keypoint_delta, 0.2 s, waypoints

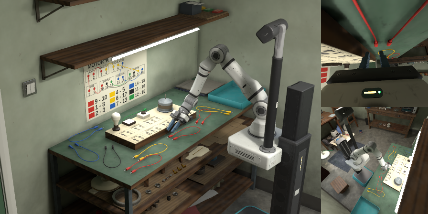R 72 1291 2599, -56 64 -52, 68 0 -74, 28. Base. Camera 1337, 0 40 92, 100 -1 0

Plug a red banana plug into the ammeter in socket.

R502506497
